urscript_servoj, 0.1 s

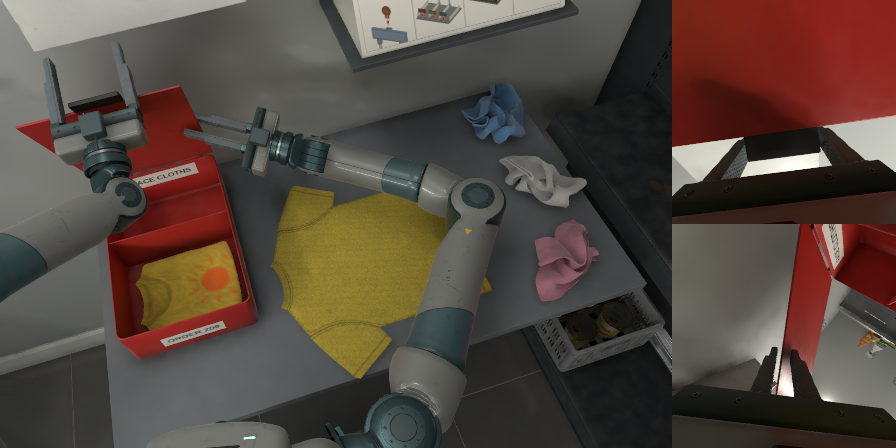R joints 90 55 -92 94 -129 -19 -162, 787 -195 301, 62 76 22, -66 65 -38, 24. L joints 144 2 -132 96 -162 63 -45, 774 -69 538, 93 -19 31, 20 98 0, 98. Torso joints 504. Base. Camera -69 -107 1126, 50 -22 -83, -48 -87 -6
servoj([1.5765, 0.9649, -1.6083, 1.6384, -2.2602, -0.3328, -2.8327]) # right
rq_move(207) # right
servoj([2.5071, 0.0401, -2.3083, 1.6823, -2.8360, 1.1013, -0.7796]) # left
rq_move(60) # left
set_torso([0.504])
set_base([0.000, 0.000, 0.0000])

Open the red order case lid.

servoj([1.6376, 0.9518, -1.6719, 1.6109, -2.2730, -0.3268, -2.7394]) # right
servoj([2.5542, 0.0721, -2.2812, 1.7798, -2.8007, 1.1430, -0.7924]) # left
rq_move(50) # left
set_torso([0.506])
set_base([0.000, 0.000, -0.0001])
